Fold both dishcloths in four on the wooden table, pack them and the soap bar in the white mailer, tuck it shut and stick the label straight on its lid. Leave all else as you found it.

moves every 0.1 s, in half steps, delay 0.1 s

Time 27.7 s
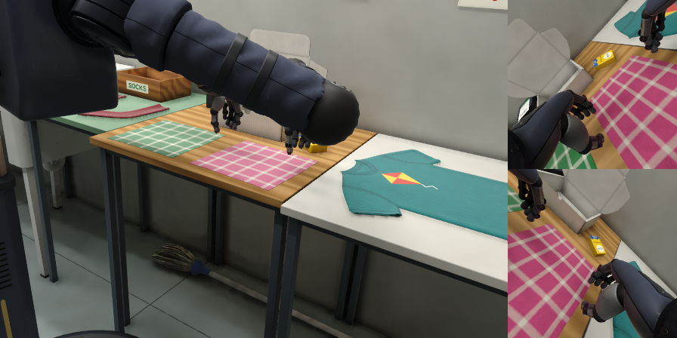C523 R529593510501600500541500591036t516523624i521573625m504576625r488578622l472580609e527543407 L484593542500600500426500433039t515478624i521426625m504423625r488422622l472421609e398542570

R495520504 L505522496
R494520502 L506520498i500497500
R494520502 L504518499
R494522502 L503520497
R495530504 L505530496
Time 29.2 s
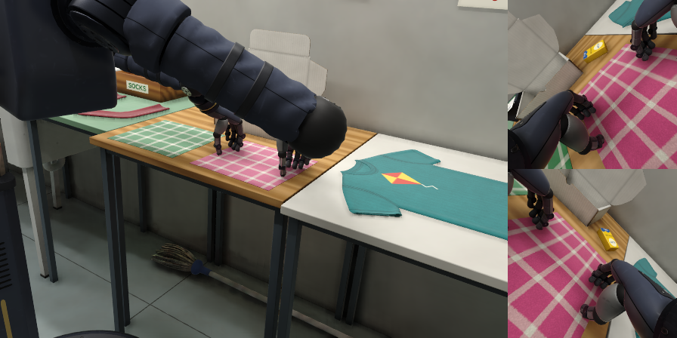C523 R526608511501600500541500591045t514516624i521576625m504576625r488577622l472579609e525550409 L486608540500600500426500433044t515482624i521423625m504424625r488423622l472421609e399548566

R502510499i500496500m500496500r500495500l500496500 Li500505500m500505500r500505500l500504500
Rt501505500i500496500m500496500r500495500l500496500 Lt501495500i500505500r500505500l500504500
Ri500496500m500496500r500495500l500496500 Li500505500m500504500r500505500l500504500
Rt501500500i500496500m500496500r500495500l500495500 Lt501500500i500505500m500504500r500505500l500505500
Ri500495500m500496500r500495500l500495500 L499510503500498500500i500505500m500504500r500505500l500505500
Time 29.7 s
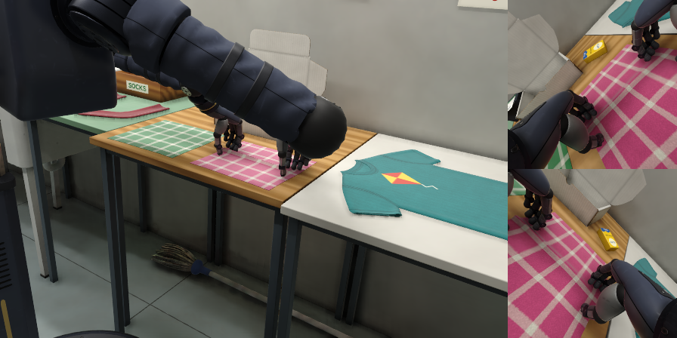C523 R526608511501600500541500591037t514518624i521570625m504570625r488568622l472572609e525550409 L486608540500600500425500433035t514480625i521430625m504431625r488432622l472428609e399548566

Rm500496500r500495500l500495500 Li500506500m500504500r500505500l500505500
Ri500495500m500496500r500495500l500494500 Li500506500m500504500r500505500l500506500
Ri500495500m500496500r500495500l500494500 Li500506500m500504500r500505500l500506500
Ri500495500m500496500r500495500l500494500 L498510501i500507499m500505500r500505500l500506500
Ri500494500m500496501r500494500l500494500 Li500507499m500505500r500505500l500506500
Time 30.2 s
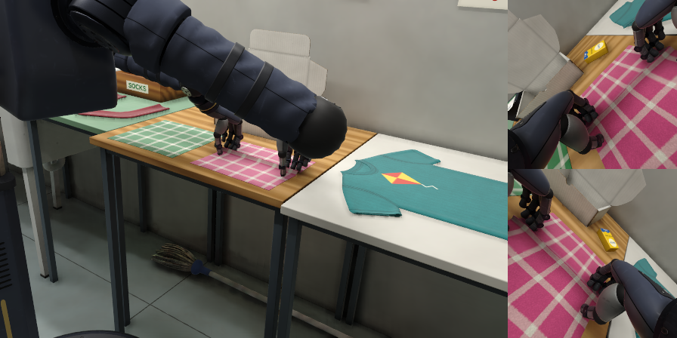C523 R526608512501600501541499591033t514517624i521565626m504564625r488561622l472564610e525550409 L487608540501600500426501433030t514481624i521436626m504437625r488439622l472437609e399549566

Ri500494499m500496500r500494500l500494500 Li500507499m500505500r500505500l500506500
Ri500494499m500495500r500494500l501494500 Lm500505500r500505500l501506500
R502512495i499494500m500495500r500494500l501494500 Li499505500m500505500r500505500l501506500
Rm500495500r500494500l500494500 Li499505500m500505500r500506500l500506500
Ri500495500m500495500l500494500 Li500505500m500505500r500506500l500505500
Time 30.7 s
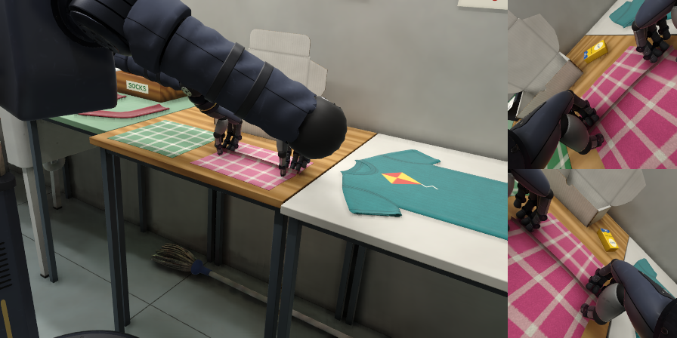C523 R526608512501600501540499591025t514517624i521558625m504557625r488552622l472555610e525550409 L487608540501600500426500433022t514481624i521444625m504445625r488447622l472446610e399549566

Ri500493499m500495500 Li500506499m500505500
Ri500493499m500495500 Li500507499m500505500
Ri500494499m500495500 Lm500504500
Ri500495499m500495500 Lt501482498i499506498m500502499
Rt501513499i499497499m500499499 Lt503469492i498511495m500504497
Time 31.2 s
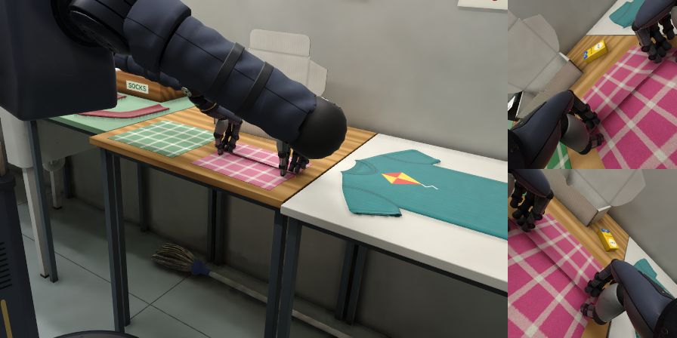C523 R526608512501600501540499591017t515518624i521550625m504550625r488548622l472549610e524550409 L487608540501600500426500433014t515480624i521452625m504452625r488453622l472451610e399549566

Rt502526495i499492496m500497498 Lt504460486i498516492m501507495
Rt503538489i498486493m500494496 Lt504468487i499516492m501508496
Rt503533488i498486493m501492496
R500508500i498485493 Lt504469487m499509497
Rt503529488i498484492m501492497 Lt504468486i498517491
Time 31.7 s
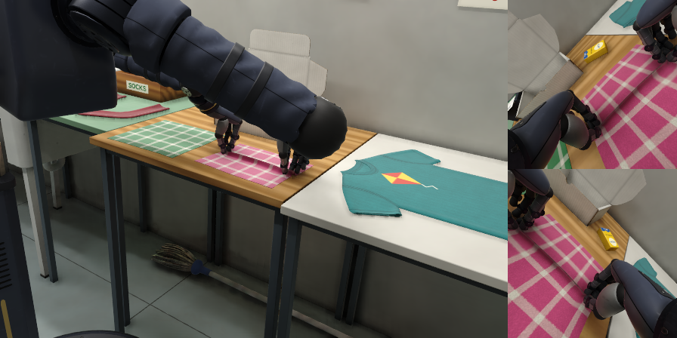C523 R526608511501600500541499591000t515533623i521545624m506546624r488548622l472549610e524550409 L487608540501600500426501433000t515468623i520454624m507454624r488453622l472451610e399549566

hold
Rt504531487 Lt504467486
R502510499
hold
Lt503467485
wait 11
R501506497 L498506501
R497486493 L494486496
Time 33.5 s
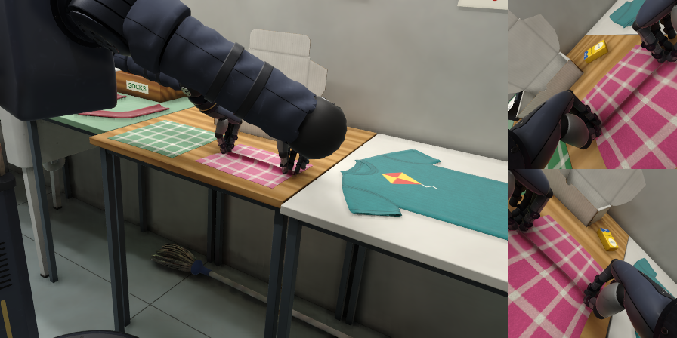C523 R526608511501600501541499591000t515532623i520545624m507546625r488548622l472549610e525550409 L486608540501600500426500433000t516468624i521454624m503456625r488453622l472451610e399549566

R492462486 L491462488
R489440483 L489440483
R486438482 L486436482e504472511
R491460488 L489460489
hold
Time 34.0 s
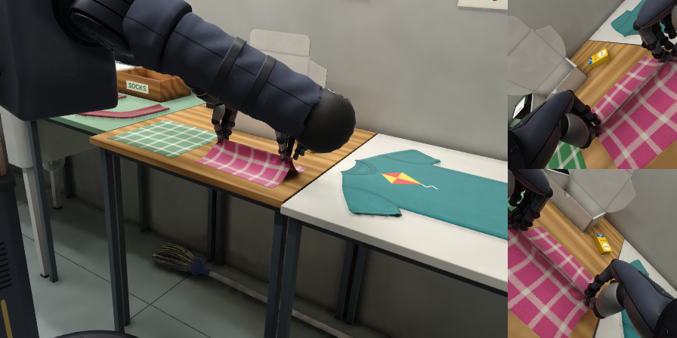C523 R524596507501600501541499591000t515533623i520545624m507546625r488547622l472549610e526545405 L484596536501600500426501433000t516467624i522453625m503456624r488453622l472451610e399544568

hold
Lm502506496
hold
R497496497 L499496496
R486474482 L486474482
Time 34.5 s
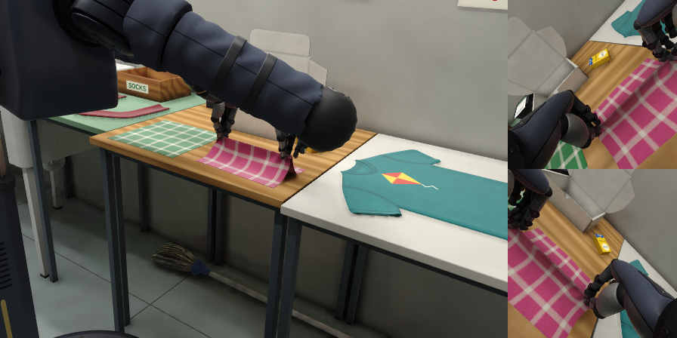C523 R524596507501600500541500591000t515533623i520545624m507546625r488547622l472549610e526545405 L484596537500600500426500433000t516467624i522453625m503456624r488453622l472451610e399544568

R473446464 L473446464
R466432451 L466432453t503467486
R464430448 L465430449e519476503
R467436455 L467434455
R475444465 L475444465t503468485
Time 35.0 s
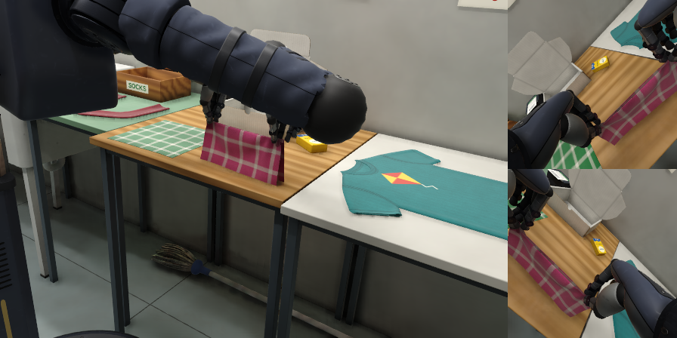C523 R516581497501600501541499591000t515533623i520545624m507546625r488547622l472549610e527539397 L476581526501600500426501433000t516466624i522452625m503456624r488453622l472451610e401540569

R496478495 L496478495t503468485
R519512527e505502524 L519514527
R532538548 L534540547
R538546552 L536548552
R534552549 L534552549
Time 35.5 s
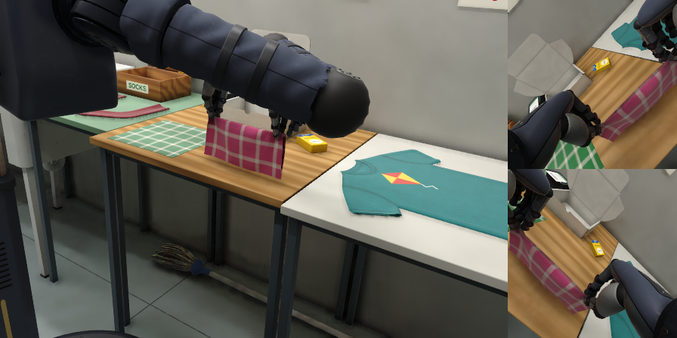C523 R519581501500600500541500591000t515533623i520545624m507546625r488547622l472549610e528537399 L479581530500600500426500433000t516466624i522452625m503456624r488453622l472451610e402539569

R533552545 L533552545e491508499
R533554545 L533552545
R533554545 L534552547
R533554545 L534554547
R534552547 L532554548
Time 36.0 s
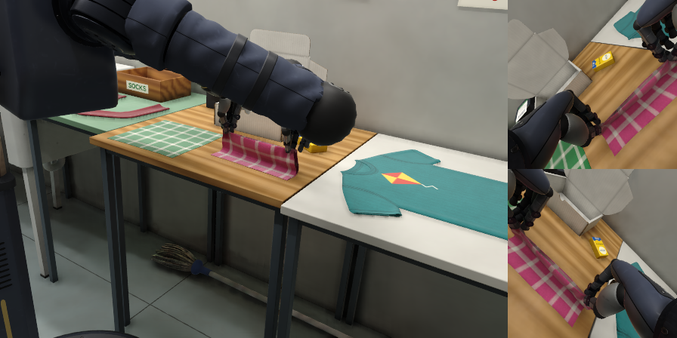C523 R529597515500600500541500591000t515533623i520545624m507546625r488547622l472549610e527545412 L489596544500600500426500433000t516466624i522452625m503456624r488453622l472451610e400543568

R534552547 L531554546
R530550544 L532552543
R520532529 L522534528
R508512510
L500500500
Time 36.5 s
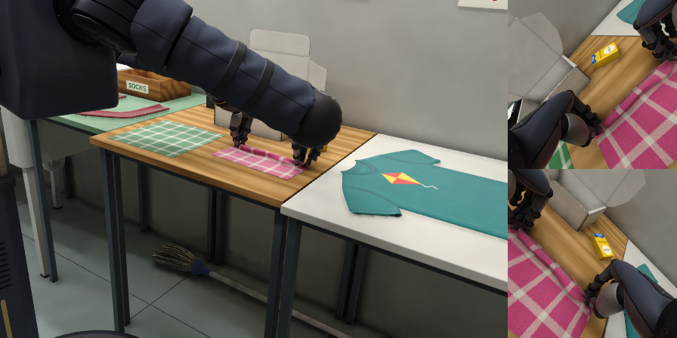C523 R535607524500600500541500591000t515533623i520545624m507546625r488547622l472549610e524549421 L495607553500600500426500433000t516466624i522452625m503456624r488453622l472451610e402546566

hold
hold
hold
L500502500
L500502500
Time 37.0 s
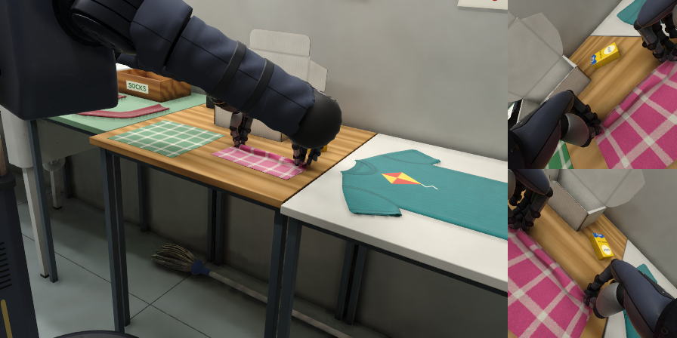C523 R535607523500600500541500591000t515533623i520545624m507546625r488547622l472549610e524550421 L495607553500600500426500433000t516466624i522452625m503456624r488453622l472451610e402546566

hold
hold
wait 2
R501500504t503530487 L503500501t503468486
R502498506t503523491i499491495m497497497r499505501l499505500 L503500503t502476490i498511495m501501498r499495501l499495501
R503498507t501504499i501511502m497511501r499513501l497516502 L506498504t500496498i499492501m500484501r499487501l497484501
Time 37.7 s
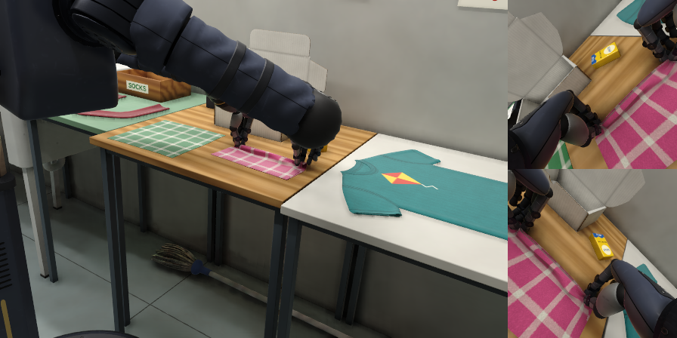C523 R535607523501600500541500591000t515533623i520545624m507546625r488547622l472549610e524550421 L495607553500600500426500433000t516466624i522452625m503456624r488453622l472451610e402546566

R503500507t500486502i501526502m498524501r499523500l499528500 L507498506t498515500i500477501m500475501r498473500l499472500
R503500507t500481502i502529501m499526501r500522499l501522500 L506498504t498521501i500474500m500472501r500478500l501478499e505492502
R502496506m500517500r501514499 L504496505i499479499m501481500r501487499
R502482506t500492500m500510499r501509499l502507499 L504484505t500509500i499490499r502492499l502494499
R501466508i500502500m500505500l501504499e509480507 L503468507
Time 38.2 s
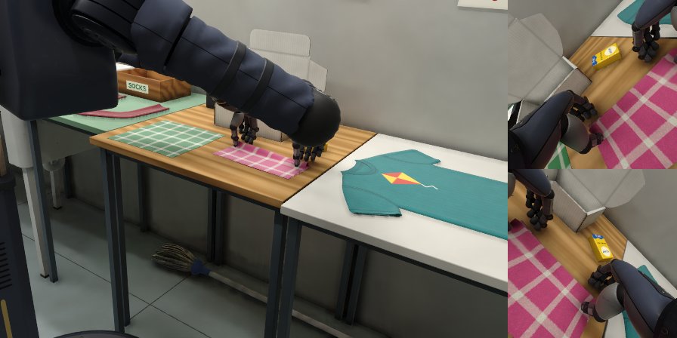C523 R536606525500600500541500591040t515518625i521575626m504572626r487572622l472575610e524550423 L497606554500600500426500433041t515481624i522426626m503426625r487427622l472424610e403545566

R490454513 L493454509
R474452517 L477450513r500499500
R445468524500498500500 L444468522
R418488532500496500500 L416488531500498500500e421484529
R403502536 L398504536498496501500e403486527
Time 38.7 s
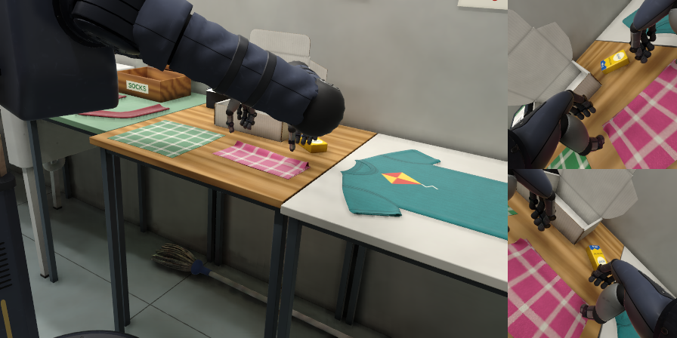C523 R531596529501600501540499592045t515516625i521577626m504577626r487577621l473579609e526546426 L492596557500600500426500433046t515484624i521423625m504423625r488422622l473421609e397541570

R400506540500498500500 L396506537e399486521
R401508537500496500500 L397508534500498500500e396486513
R400508535 L397508532501498502500e395482507
R400508535500498500500 L395508533e394478499
R399508538500498500500 L394508536498496501500e394472493
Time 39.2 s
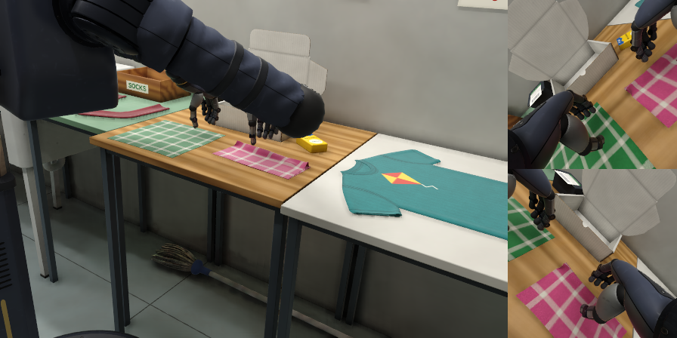C523 R501598540501600500538499593045t515516625i521577626m504577626r487577621l473579609e518553442 L461598568500600500428500431046t515484624i521423625m504423625r488422622l473421609e364535575

R400506540500496500500 L394506537
R399506538 L394508536500496500500
R399506538500498500500e450512563 L396506535
R403508536500496500500e449508561 L399508533501498502500
R416512531e451508550 L410512529
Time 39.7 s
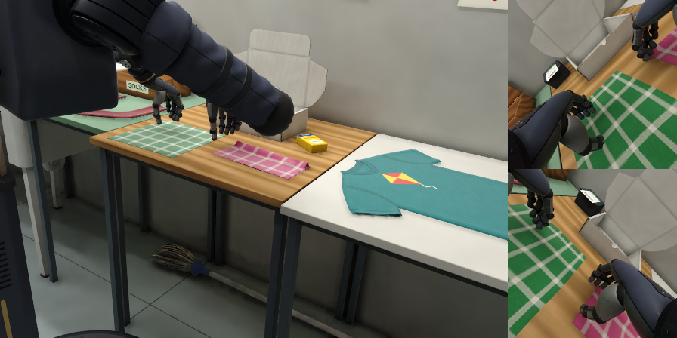C523 R477600550500600500535500594045t515516625i521577626m504577626r487577621l473579609e507556456 L436600576501600500430500429046t515484624i521423625m504423625r488422622l473421609e341528570

R432518525500498500500 L430518524498498501500
R461524515 L458524514
R483530507 L481530505
R496534501 L496532501
R500532500 L500532500
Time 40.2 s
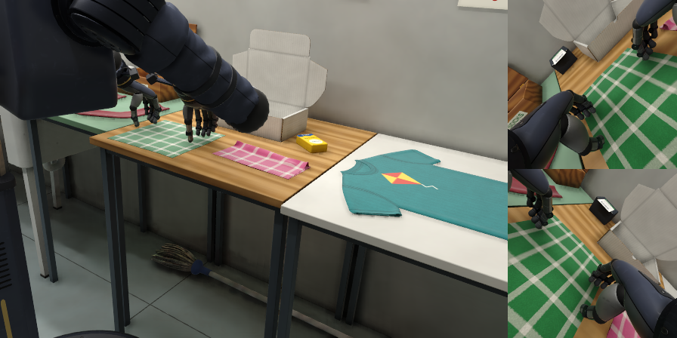C523 R461606556501600500534500594045t515516625i521577626m504577626r487577621l473579609e497560464 L420606582500600499431500428046t515484624i521423625m504423625r488422622l473421609e330523565

R500520500 L500520500
Rt501502500 L497510499
Lt500500501
Ri500500499
Rt501505500i500495500m500496500r500496500l500496500 Lt500496501i500504501m500503501r500504500l500503500
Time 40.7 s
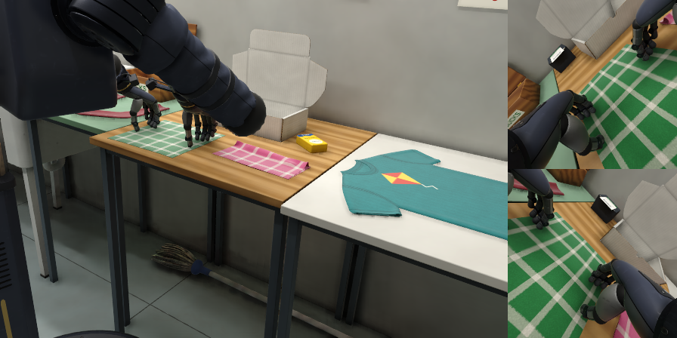C523 R461608556501600501534499594045t514516624i521577626m504577625r487577621l473579609e496560464 L420608582500600500431500428045t515483624i521423625m504423625r488422622l473421609e330523566

Ri500494500m500495500r500495500 Lt500495500i500504500m500504500r500505500l500504500
Rt501505500m500495500l500496500 Li500505500m500505500r500505500l500504500
Rt501505500i500494500m500495500r500495500l500495500 Lt500494500i500506500m500505500r500505500l500504500
Rt501505500i500494500m500495500r500495500 Lm500505500r500505500l500504500
Ri500494500m500495500l500495500 Lt501495500i500505500m500505500r500505500l500504500
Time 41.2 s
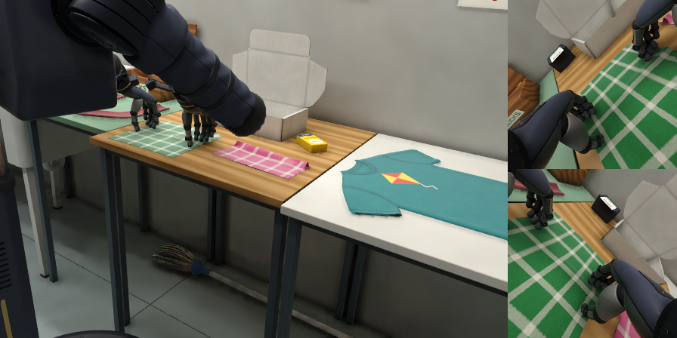C523 R461608556500600500534499594039t514518624i521571626m504571625r487572621l473574609e496561464 L420608582500600500431500428039t514481625i521427626m504428625r488428622l473425609e330523565

Rt501506500i500493500m500495500r500495500l500495500 L501512502t501494500i500506500m500505500r500505500l500505500
Ri500493500m500495500r500496500l500495500 Lt501493499i500507499m500505500r500505500l500505500
Rt501506500i500493500m500495500r500496500l500495500 Li500507499m500505500r500505500l500505500
Rt501506500i500493499m500495500r500495500l500495500 Lt501493500i500506500m500505500r500505500l500505500
R504514499t501506500i500492499m500495500l500495500 Lm500505500r500505500l500505500
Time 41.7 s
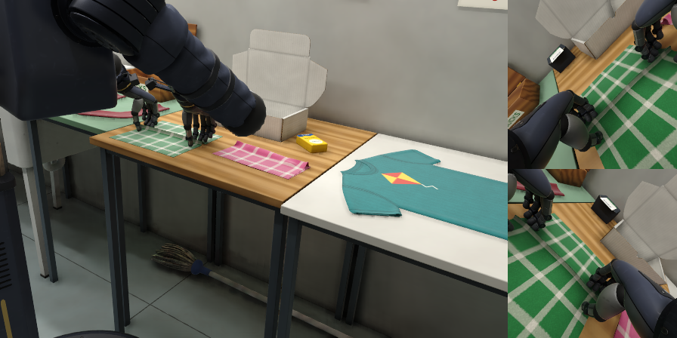C523 R461608556500600501534499594026t514522625i521563626m504563625r488565621l472566609e496561464 L420608582500600500431500428026t514475624i521434625m504436625r488436622l472432609e330524566

Rt501507500i500493500m500495500r500495500l500495500 Li500505500m500505500r500505500l500506500
Rt501507500i500495500m500495500r500495500l500495500 Lt501493500i500506500m500505500r500505500l500506500
Rt501502500i500494500m500495500r500495500l500494500 Lt501492499i500506499m500505500r500505500l500506500
Ri499493499m500495500r500495500l500494500 Lt501497499i500506499m500505500r500505500l500506500
Ri499493499m500495500r500495500l500494500 Li500506500m500505500r500505500l500506500
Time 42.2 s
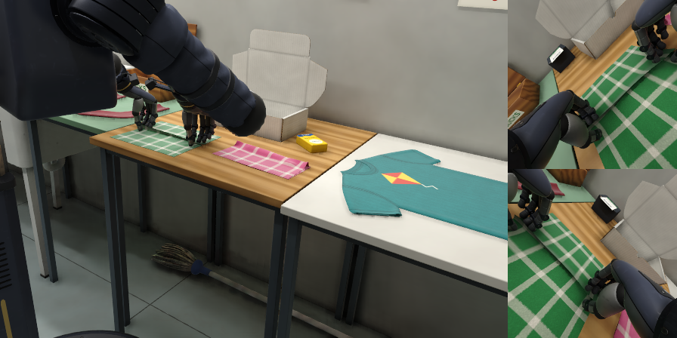C523 R461608556500600500534500594013t514526625i522553626m504555626r487556621l472557609e496561464 L420608581500600500431500428011t514469625i521442625m504444625r488445622l472442610e330524566

Rm500495500r500495500l501494500 Lm500505500r500505500l500506500
Rm500495500r500495500l501494500 Li500505500m500505500r500506500l501506500
Rt501505500r500494500 L496512501i500506499m500505500
Rt502518496i500496498m500498498 Lm500504500
Rt503531490i499489495m500495496 Lt501492498m500501499
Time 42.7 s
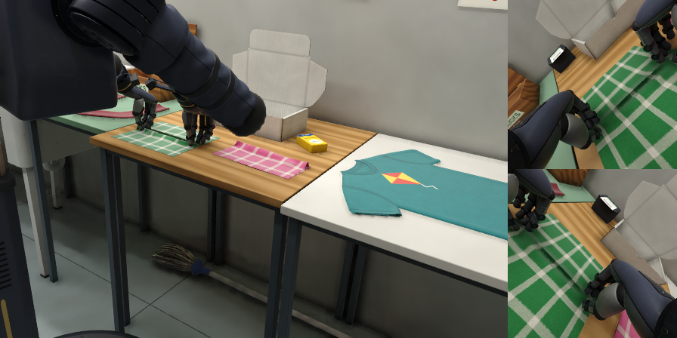C523 R461608556500600500534500594008t514525625i521547624m504549626r487549622l473549610e496560464 L420608582501600500431500428005t515470624i521449626m504451625r488452622l472450610e330524566

Rt505537484i498484492m501492495 Lt502479494i499509496m500504498
Rt504532486 Lt503468487i498515492m501507496
Lt504468486i498516492m501508496
Rt504531486 Lt503469486i498517492
Rt504532486i497483491m498492496
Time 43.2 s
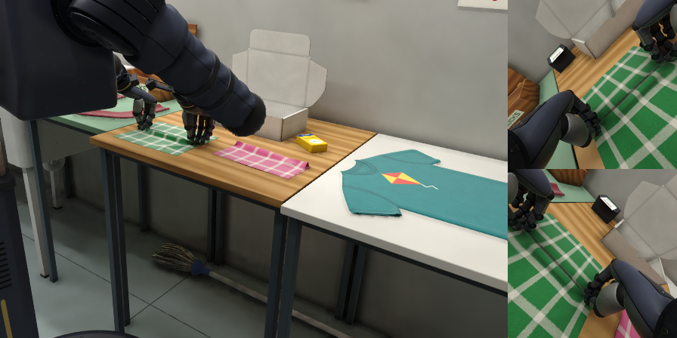C523 R461608556500600501534499594000t515534623i521547624m506548624r487547622l473548609e496561464 L420608582501600500431500428000t516464623i521451625m505453624r488453622l473451610e330524566

L499510503t504469486i498519491m501509496
Ri497482491m500491496 Lt504469485i498520490
Rt505532485 Lm500510495
Rm502491496
Rt504533485
